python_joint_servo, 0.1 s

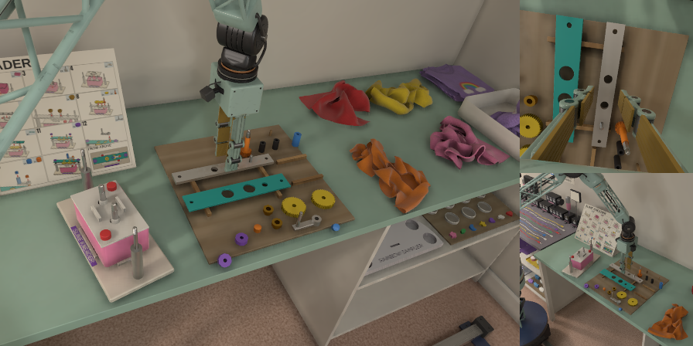R joints -1 53 93 0 35 -139, 876 13 69, 0 0 -100, 65 76 0, 52. Torso joints 166. Base. Camera 78 -310 780, 72 20 -66, 39 -91 14
arm.servo_j([-0.014, 0.922, 1.621, 0.005, 0.603, -2.422])
arm.gripper.move(0.052)
torso.move(0.166)
base.move(0.000, 0.000, 0.000)

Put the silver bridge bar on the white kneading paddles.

arm.servo_j([-0.014, 0.943, 1.624, 0.005, 0.575, -2.423])
